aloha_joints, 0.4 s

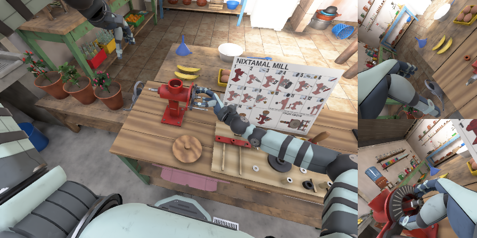R joints 76 39 75 101 -24 7 -16, 550 35 171, 0 100 -1, 100 0 0, 58, tips 13 4 104, 20 75 105, 5 74 105, -8 34 55. L joints 149 42 51 84 68 -19 -50, 556 306 346, 0 0 -100, -100 0 0, 81, tips 13 10 103, 18 -89 104, 3 -89 105, -11 -90 102. Torso joints 684. Base. Camera 125 17 606, 56 13 -82, 23 -97 0
[2.603, 0.727, 0.889, 1.461, 1.180, -0.329, -0.871, 1.00, 0.013, 0.010, 0.103, 0.018, -0.089, 0.104, 0.003, -0.089, 0.105, -0.011, -0.090, 0.102, 1.322, 0.687, 1.304, 1.762, -0.413, 0.117, -0.273, 0.72, 0.013, 0.004, 0.104, 0.020, 0.075, 0.105, 0.005, 0.074, 0.105, -0.008, 0.034, 0.055, 0.684, 0.000, 0.000, 0.000]

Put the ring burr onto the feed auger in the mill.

[2.603, 0.727, 0.889, 1.461, 1.180, -0.329, -0.871, 1.00, 0.013, 0.010, 0.103, 0.018, -0.089, 0.104, 0.003, -0.089, 0.105, -0.011, -0.090, 0.102, 1.319, 0.665, 1.305, 1.755, -0.415, 0.133, -0.275, 0.71, 0.013, 0.004, 0.104, 0.020, 0.075, 0.105, 0.005, 0.075, 0.105, -0.008, 0.034, 0.055, 0.684, 0.000, 0.000, 0.000]
